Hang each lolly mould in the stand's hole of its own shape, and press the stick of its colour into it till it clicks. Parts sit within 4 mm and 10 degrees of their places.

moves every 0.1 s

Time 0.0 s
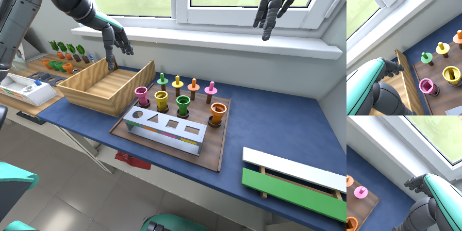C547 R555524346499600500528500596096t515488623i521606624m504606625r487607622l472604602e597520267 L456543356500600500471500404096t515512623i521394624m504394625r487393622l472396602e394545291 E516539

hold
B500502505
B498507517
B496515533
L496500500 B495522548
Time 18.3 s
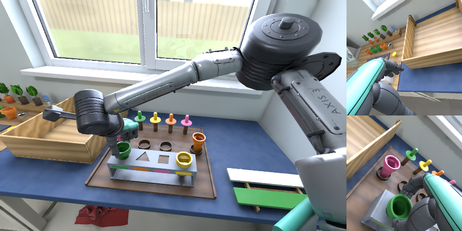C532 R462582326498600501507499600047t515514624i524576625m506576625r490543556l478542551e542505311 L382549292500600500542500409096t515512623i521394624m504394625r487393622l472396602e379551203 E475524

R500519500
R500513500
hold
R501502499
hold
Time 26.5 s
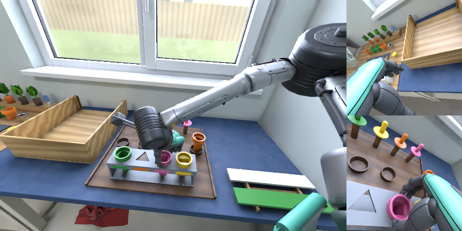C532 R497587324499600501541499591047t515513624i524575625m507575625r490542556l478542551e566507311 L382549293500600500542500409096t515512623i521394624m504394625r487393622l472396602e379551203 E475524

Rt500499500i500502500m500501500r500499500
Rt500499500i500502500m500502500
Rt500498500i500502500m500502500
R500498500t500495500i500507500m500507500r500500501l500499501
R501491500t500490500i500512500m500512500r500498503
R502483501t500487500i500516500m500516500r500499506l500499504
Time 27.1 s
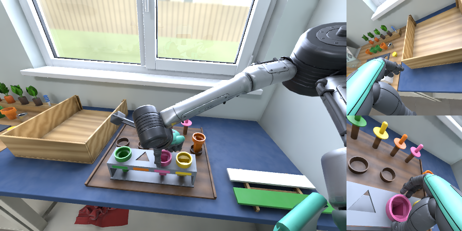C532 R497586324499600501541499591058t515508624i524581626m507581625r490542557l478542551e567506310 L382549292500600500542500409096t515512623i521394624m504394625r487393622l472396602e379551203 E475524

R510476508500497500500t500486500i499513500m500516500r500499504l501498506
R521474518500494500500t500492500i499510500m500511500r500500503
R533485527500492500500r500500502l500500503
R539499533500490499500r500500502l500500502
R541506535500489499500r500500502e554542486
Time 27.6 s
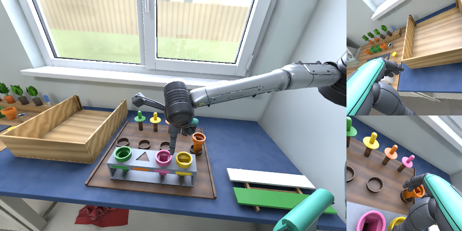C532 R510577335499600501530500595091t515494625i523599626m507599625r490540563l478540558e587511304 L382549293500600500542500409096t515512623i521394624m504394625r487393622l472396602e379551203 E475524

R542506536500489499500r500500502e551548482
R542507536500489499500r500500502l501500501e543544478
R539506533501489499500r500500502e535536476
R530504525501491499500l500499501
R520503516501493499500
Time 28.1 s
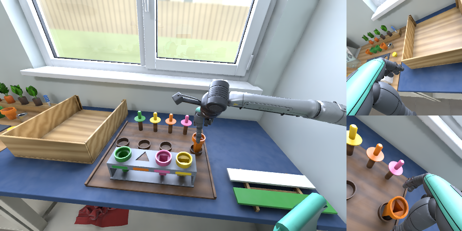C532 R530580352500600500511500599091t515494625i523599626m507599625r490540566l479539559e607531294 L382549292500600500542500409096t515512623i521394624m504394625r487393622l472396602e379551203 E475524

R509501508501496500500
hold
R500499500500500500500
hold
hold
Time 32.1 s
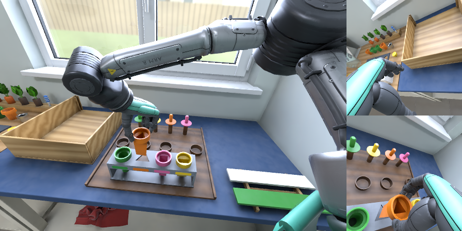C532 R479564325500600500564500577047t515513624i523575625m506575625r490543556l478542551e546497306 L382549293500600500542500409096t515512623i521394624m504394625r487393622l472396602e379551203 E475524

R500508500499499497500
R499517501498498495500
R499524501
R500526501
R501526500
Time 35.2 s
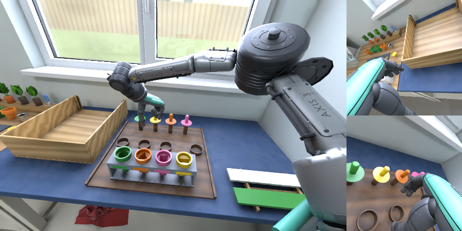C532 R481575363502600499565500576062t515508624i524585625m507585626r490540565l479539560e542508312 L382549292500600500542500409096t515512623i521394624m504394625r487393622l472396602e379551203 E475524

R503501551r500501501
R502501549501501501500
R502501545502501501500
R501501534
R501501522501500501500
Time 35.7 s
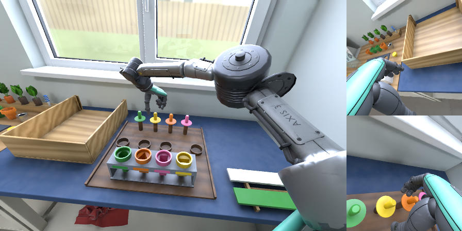C532 R482576385501600499566500575062t515508624i524585625m507585626r490540566l479539560e534517314 L382549292500600500542500409096t515512623i521394624m504394625r487393622l472396602e379551203 E475524

R500500510501500501500
hold
hold
hold
R500500500
R500503501t500506500i500494500m500494500
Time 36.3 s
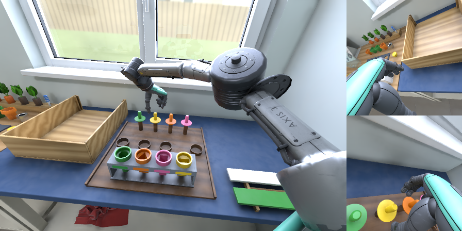C532 R482576386500600500566500575062t515508624i524585625m507585626r490541566l479539560e533518314 L382549292500600500542500409096t515512623i521394624m504394625r487393622l472396602e379551203 E475524

R499508501t500512500i500489500m500489500
R499514501t500512500i500488500m500488500
R499520501t500511500i500488500m500487500
R500522500t500510500i500488500m500487500
R500520500t500509500i500488500m500487500
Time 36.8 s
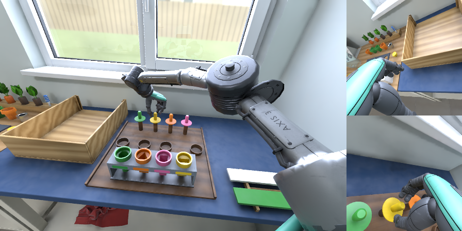C532 R482584387500600500566500575030t515523624i524568625m507568626r490541566l479539560e532522315 L382549292500600500542500409096t515512623i521394624m504394625r487393622l472396602e379551203 E475524

R500515500t500510500i500489500
R500510499t500510500i500494500m500494499
R501504499t500501499i500499499m500498499
R501501500t501506498i499495499m500494498r500500499l500500499
Rt502513495i498492497m499491496r500500497l501500497
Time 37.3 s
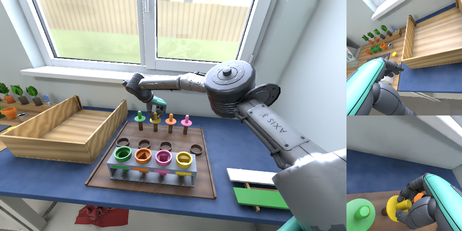C532 R482589387500600500566500575012t515532624i524559625m507558625r490541566l479539559e532524316 L382549293500600500542500409096t515512623i521394624m504394625r487393622l472396602e379551203 E475524

Rt502518494i498490497m499490496
Rt502518494r500500497
R500495500r500500497l501500497
R500488500
R500476500t501517494r500500497
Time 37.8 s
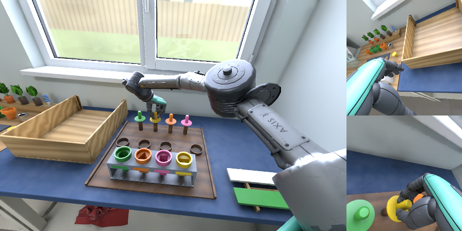C532 R482588387500600500566500575008t515533624i523557625m506556625r491540561l479539555e532523315 L382549292500600500542500409096t515512623i521394624m504394625r487393622l472396602e379551203 E475524

R500462499r499500497l500500498e500481495
R502454496
R504451491
R510461481r500501498l500501499
R516474467
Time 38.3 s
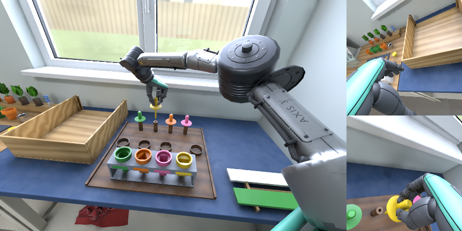C532 R483567385500600501566499575008t515534623i523557625m506557625r490540558l479539553e536512313 L382549293500600500542500409096t515512623i521394624m504394625r487393622l472396602e379551203 E475524

R522487457
R524495453r500501499l500501499
R524499453
R523501453e536487490
R523501452i499491496r500502499l500501499
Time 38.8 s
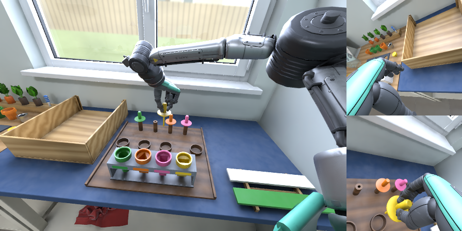C532 R496562359500600501566499575008t515534623i523557625m506557625r490542556l478541551e558502309 L382549293500600500542500409096t515512623i521394624m504394625r487393622l472396602e379551203 E475524

R523501452
R523501452
R523501453499500500500
R523501454e527497488
R523501455
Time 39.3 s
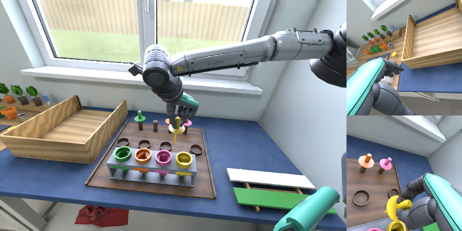C532 R508562334500600501566499575008t515534623i524556624m506557625r490543556l478542551e575499303 L382549292500600500542500409096t515512623i521394624m504394625r487393622l472396602e379551203 E475524

R519501461
R513500473
R507501485
R503501494
hold
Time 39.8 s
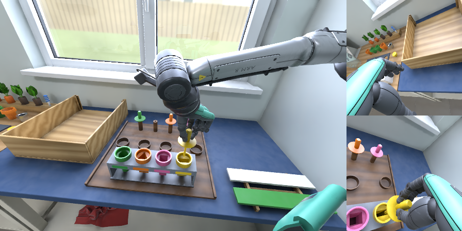C532 R514562322500600501566499575008t515534623i524556624m506557625r490543556l478542551e581500300 L382549292500600500542500409096t515512623i521394624m504394625r487393622l472396602e379551203 E475524

hold
R500507501499500499500
R499515502499500498500
R499524502
R500530500e493505507
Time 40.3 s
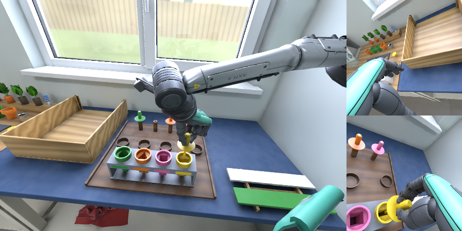C532 R514568323502600499566499575008t515534623i524556624m506557625r490543556l478542551e579501303 L382549292500600500542500409096t515512623i521394624m504394625r487393622l472396602e379551203 E475524

R500531499e493505507
R500528499
R500522500
R500515500
R500512500t500516494i498492497
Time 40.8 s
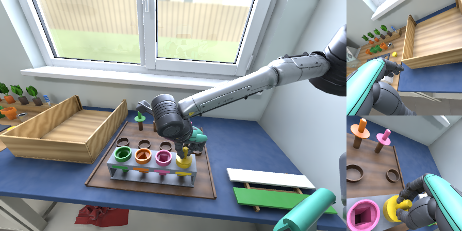C532 R514581323502600499566499575008t515534623i524556624m506557625r490543556l478542551e576504306 L382549292500600500542500409096t515512623i521394624m504394625r487393622l472396602e379551203 E475524

R500512499
R501511499
R501510500t502516495i498493498m500490496
hold
hold
R501506500t502512496i498495498m500493497
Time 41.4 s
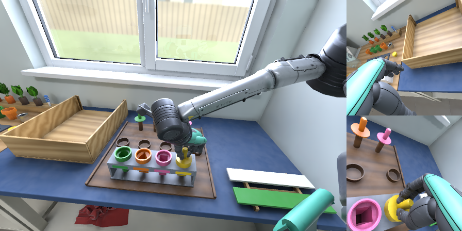C531 R514583323502600500566498575007t515534623i524555624m506557624r490543556l478542551e575505307 L382549293500600500542500409096t515512623i521394624m504394625r487393622l472396602e379551203 E475524

R501503500t500504499i499498499m500497499
R501501500t499500500i500501500m500501500
R501500500t500499500
R500499499t500499500i500502500m500502500
R500497499t500498500i500503500m500503500
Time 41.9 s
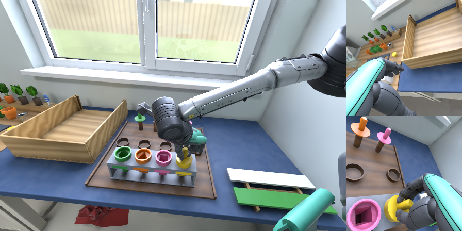C532 R514582322502600499566499575011t515532623i524557625m506558625r490543556l478542551e576505306 L382549292500600500542500409096t515512623i521394624m504394625r487393622l472396602e379551203 E475524

R500491500t500494500i500508500m500508500r500499501l500499501
R500482501t500491500i501513500m500512500r500499502
R501469504500498500500t500493501i500510501m500509501r500498506l500499504
R502460511500496500500t500497501r500499504l501497505e515490487
R504470527500494500500r500497504l501499506
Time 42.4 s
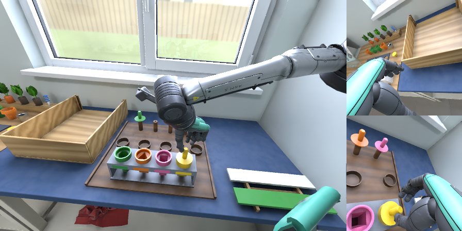C532 R514570325502600499564499577032t515523624i524570625m506570625r490541560l478540554e580502303 L382549292500600500542500409096t515512623i521394624m504394625r487393622l472396602e379551203 E475524

R506486544500492501500i499500500r500499505
R507498553500491501500l500501503
R507502555500491500500l500500502
R507505554501492500500r500500502e505517507
R507508554501492500500e504518508
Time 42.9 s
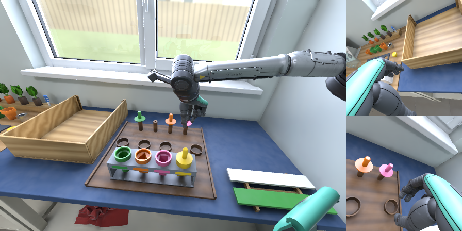C532 R517568351501600499551500586031t515524624i523570625m506570625r490540565l478539559e585508303 L382549293500600500542500409096t515512623i521394624m504394625r487393622l472396602e379551203 E475524

R507511554501492501500e502522510
R507513553501491501500e500519509
R507515551501491501500
R507514548502492500500
R505510537502493500500
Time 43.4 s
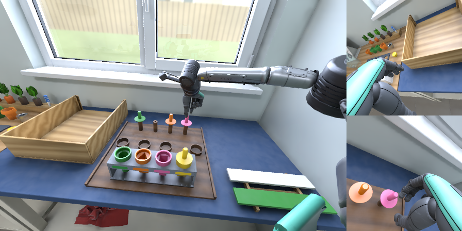C532 R521574378501600499538501593031t515524624i523570625m506570625r490540566l478539559e583516308 L382549293500600500542500409096t515512623i521394624m504394625r487393622l472396602e379551203 E475524

R503507524501494501500
R501504512
hold
hold
hold
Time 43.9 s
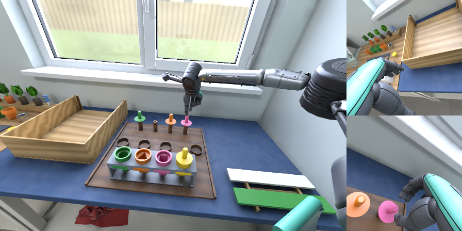C532 R522576385500600500533500595031t515524624i523570625m506570625r490540566l478539559e582518310 L382549293500600500542500409096t515512623i521394624m504394625r487393622l472396602e379551203 E475524

hold
R501505500t500503500i500497500m500497500
R502511499t500505500i500495500m500495500
R501518499500500499500t500505500m500495500
R500522499t500505500i500495500m500495500e502513503
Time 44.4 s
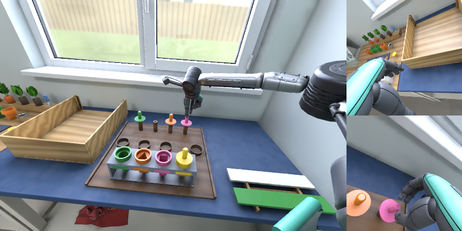C532 R522579385500600500533500594025t515527624i523566625m506567625r490540566l478539559e583519310 L382549293500600500542500409096t515512623i521394624m504394625r487393622l472396602e379551203 E475524

R500522500t500504500i500495500m500495500
R500519500t500504500i500495500m500495500
R500512500t500504500i500495500m500494500
R500506500t500504500i500495500m500494500
R500503499t500501500i500499500m500499500
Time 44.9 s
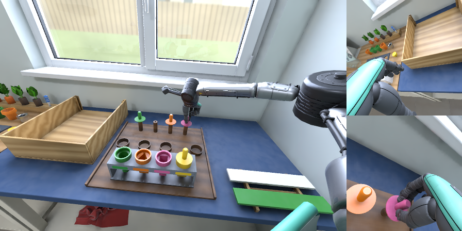C532 R522589385500600500533500594011t515533625i524559626m506558626r490540566l478539559e583524311 L382549293500600500542500409096t515512623i521394624m504394625r487393622l472396602e379551203 E475524

Rt501508497i499497498m500498498r500501499l501500499
Rt502516494i499494497m500495496r500500497l501500497
Rt502520493i498491497m499492496
Rt502518494r500500497
Ri498490497m499492497r500500497l500500498
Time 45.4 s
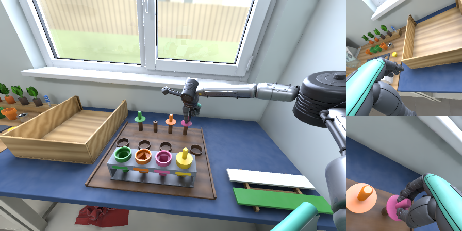C532 R522589385500600500533500594008t515535624i524559625m506558624r491540564l479539557e583524311 L382549293500600500542500409096t515512623i521394624m504394625r487393622l472396602e379551203 E475524

R501496501l500500498
R501488501r500500497l500501498
R500474500r499500497l501501498
R500459499
R498451495r500501497l500501498
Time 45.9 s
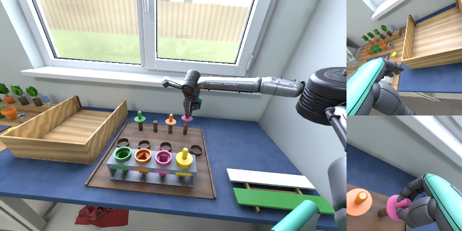C532 R522579385500600500533500594007t515536624i524559625m505557625r490540559l479540554e583521310 L382549293500600500542500409096t515512623i521394624m504394625r487393622l472396602e379551202 E475524

R495451488
R490462476
R484477462500500500500i498489496r499501499l500501498e503487493
R480490453
R479497450
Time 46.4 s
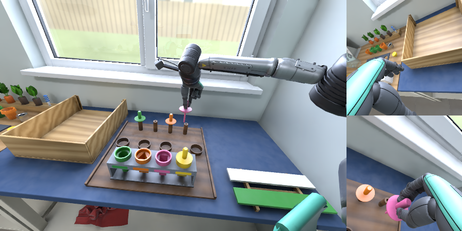C532 R516562369500600501533499594007t515536624i524559625m505557625r490541557l478542551e585514307 L382549292500600500542500409096t515512623i521394624m504394625r487393622l472396602e379551203 E475524

R479499449r500502499
R479501449
R479501449
R478501449
R478501450e485485501
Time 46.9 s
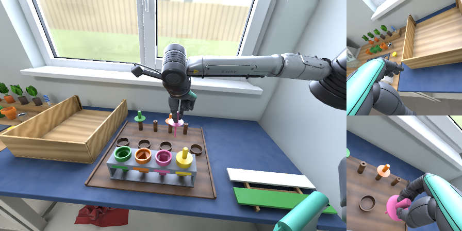C532 R505562342500600501533499594007t515536624i524559625m505557625r490543556l478542550e582510307 L382549292500600500542500409096t515512623i521394624m504394625r487393622l472396602e379551203 E475524

R479501451
R482500458
R488501469
R493501483
R497501493
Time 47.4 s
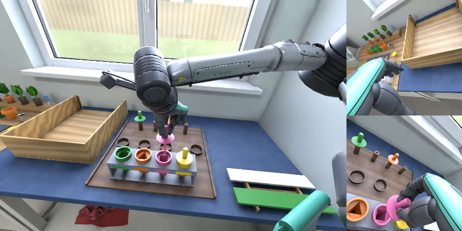C532 R497562324501600501533499594007t515536624i524559625m505557625r490543556l478542550e574505307 L382549293500600500542500409096t515512623i521394624m504394625r487393622l472396602e379551203 E475524

hold
hold
hold
R500507499502500502500t501516494m501494498
R500515498504500503500
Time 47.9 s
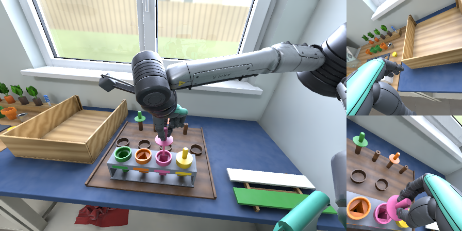C532 R497563323499600501533499594007t515536624i524559625m506557625r490543556l478542550e574505308 L382549293500600500542500409096t515512623i521394624m504394625r487393622l472396602e379551203 E475524

R501525498
R501531499502500500500
R500531499501500500500
R500528499e494506505
R500522500
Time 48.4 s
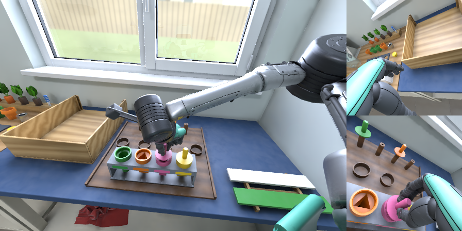C532 R497580323498600505533496594008t514536624i524559625m507558625r490543556l478542550e571510311 L382549292500600500542500409096t515512623i521394624m504394625r487393622l472396602e379551203 E475524

R500515500
R500513499
R500514499
Rt503517494i498491497m499492496
R500512500
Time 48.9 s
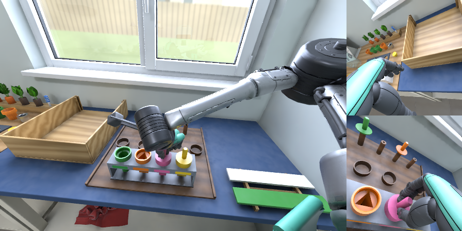C531 R497583324498600506533495594007t514537623i524559625m506558625r490543556l478542550e570511312 L382549293500600500542501409096t515512623i521394624m504394625r487393622l472396602e379551203 E475524

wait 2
R501506500t503512496i499493497m500493497
R501504500t501504499i500497499m500498499
R501502501t500499500i499500500m500501500
R501500500t500498500i499501500m500502500
R500499500t500498500i499502500m500502500
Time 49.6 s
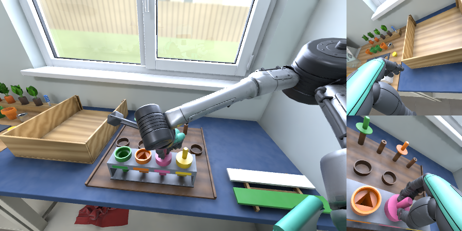C532 R497583323498600505533496594009t514535623i524560625m506559625r490543556l478542550e570511312 L382549293500600500542500409096t515512623i521394624m504394625r487393622l472396602e379551203 E475524

R500498500t500498500i500502500m500503500
R500491500t500494500i500506500m500507500r500499501l500499501
R501481501t501491501i500509500m500510501r500499502l501497503
R501468504500498500500i500507500m500508501r500498506l500499504
R501461511499497500500t501495501r500499504l501498504
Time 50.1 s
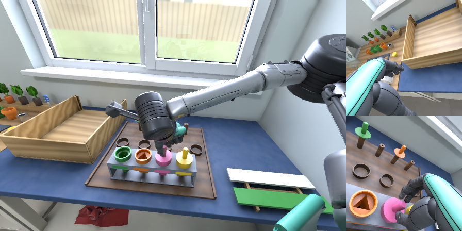C532 R497575324498600505532496595028t514526624i523569625m506569625r490542558l479540553e573509310 L382549293500600500542500409096t515512623i521394624m504394625r487393622l472396602e379551203 E475524

R503470529499496499500m500501500l500499505
R504486545499495499500r500498503e514503496
R505498554499494499500r500498503l500500503
R505502555500494500500t500499500r500499503
R505505555500494500500r500500502l501500502
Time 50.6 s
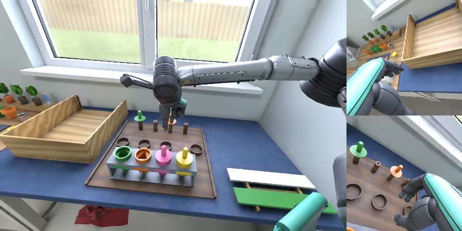C532 R499567346499600502523498597031t514524624i524570625m506570625r490539564l478539558e579511308 L382549292500600500542500409096t515512623i521394624m504394625r487393622l472396602e379551203 E475524

R505508554500494500500
R505510554500495500500r500501501
R505512553500495500500r500501501e492506506
R504514552500494499500e490508507
R504513549500494499500e488510508
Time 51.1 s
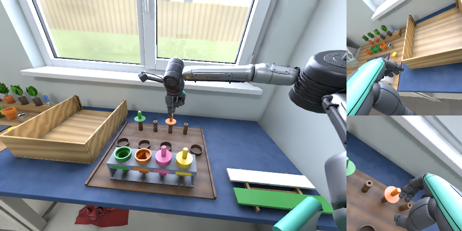C532 R501572374500600500513500599032t514524624i524570625m506570625r490540566l479539560e576516312 L382549293500600500542500409096t515512623i521394624m504394625r487393622l472396602e379551203 E475524

R503511537500495500500e490507506
R502506525501496500500e492503504
R500503512e497504502
R500502503e500504501
Re500500500
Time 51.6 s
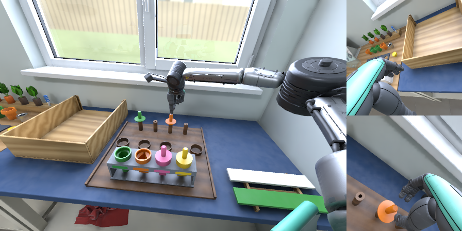C532 R502576386500600500507500600032t514524624i524570625m506570625r490540566l479539560e572519314 L382549292500600500542500409096t515512623i521394624m504394625r487393622l472396602e379551203 E475524

hold
hold
hold
hold
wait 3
R500506499t501505500i500495500m500495500
